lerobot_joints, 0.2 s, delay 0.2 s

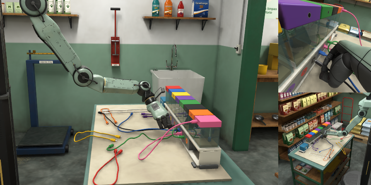R joints 6 26 57 -44 -67 112, 714 -201 48, 40 -9 -91, -14 -99 3, 0, tips 23 46 129, 25 64 132, 8 55 75, -13 51 67. Torso joints 821. Base. Camera 31 -1440 595, 37 90 -24, 93 -37 2
{"j1.pos": 6.0, "j2.pos": 26.0, "j3.pos": 56.7, "j4.pos": -43.6, "j5.pos": -67.0, "j6.pos": 112.0, "grip.pos": 0, "thumb_x.pos": 23.0, "thumb_y.pos": 45.9, "thumb_z.pos": 128.9, "index_x.pos": 24.8, "index_y.pos": 63.7, "index_z.pos": 132.2, "middle_x.pos": 8.1, "middle_y.pos": 54.6, "middle_z.pos": 75.4, "ring_x.pos": -13.5, "ring_y.pos": 51.5, "ring_z.pos": 67.4, "t1.pos": 820.6, "forward.pos": 0.0, "left.pos": 0.0, "turn_left.pos": 0.0}

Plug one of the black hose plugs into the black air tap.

{"j1.pos": 5.8, "j2.pos": 24.5, "j3.pos": 59.0, "j4.pos": -43.3, "j5.pos": -67.9, "j6.pos": 111.5, "grip.pos": 0, "thumb_x.pos": 25.0, "thumb_y.pos": 64.9, "thumb_z.pos": 117.4, "index_x.pos": 29.3, "index_y.pos": 43.7, "index_z.pos": 117.7, "middle_x.pos": 8.1, "middle_y.pos": 55.1, "middle_z.pos": 72.9, "ring_x.pos": -13.5, "ring_y.pos": 52.5, "ring_z.pos": 65.9, "t1.pos": 820.6, "forward.pos": 0.1, "left.pos": 0.0, "turn_left.pos": 0.0}
